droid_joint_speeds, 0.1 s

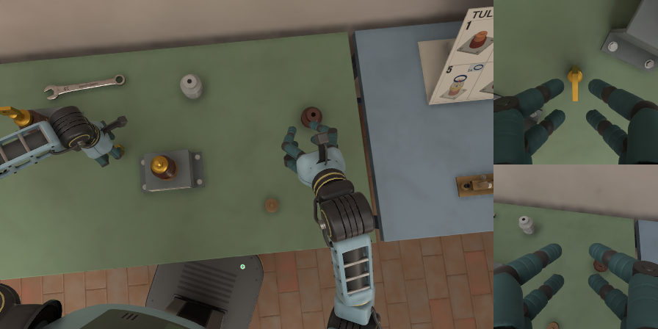R joints 20 25 -12 128 -142 88 -87, 518 -142 347, 63 39 -67, 53 -85 0, 26, tips 19 -21 131, 19 21 131, -19 21 131, -19 -21 131. L joints 44 68 -72 106 -114 71 -94, 403 319 101, 0 0 -100, -70 -72 0, 23, tips 19 20 131, 19 -19 131, -19 -19 131, -19 19 131. Torso joints 851. Base. Camera 332 -80 1127, 13 4 -99, 29 -96 0

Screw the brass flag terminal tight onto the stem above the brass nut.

[0.00, 0.00, 0.00, 0.00, 0.00, 0.00, 0.00, 0.77, 0.000, 0.000, 0.000, 0.000, 0.000, 0.000, 0.000, 0.000, 0.000, 0.000, 0.000, 0.000, -0.09, -0.14, -0.06, -0.20, -0.10, -0.14, 0.02, 0.79, 0.000, 0.000, 0.000, 0.000, 0.000, 0.000, 0.000, 0.000, 0.000, 0.000, 0.000, 0.000, 0.000, 0.000, 0.000, 0.00]
